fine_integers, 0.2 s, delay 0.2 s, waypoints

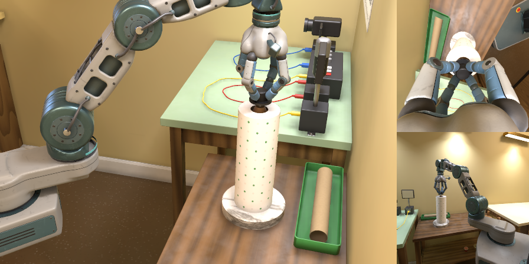R 641 -176 1117, 0 0 -100, -32 95 0, 26, tips 0 -23 157, 23 0 157, 0 22 157, -23 0 157. Base. Camera -3 -954 1592, 45 74 -51, 85 -52 0
64092,-17623,111742,5085,-30985,17,2649,0,-2338,15662,2276,0,15688,0,2212,15695,-2268,0,15712,0,0,0

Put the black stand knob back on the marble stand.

64099,-17624,111331,5078,-30985,27,1185,0,-1317,15245,474,-100,14724,-100,429,14735,-384,-100,14730,16,0,3
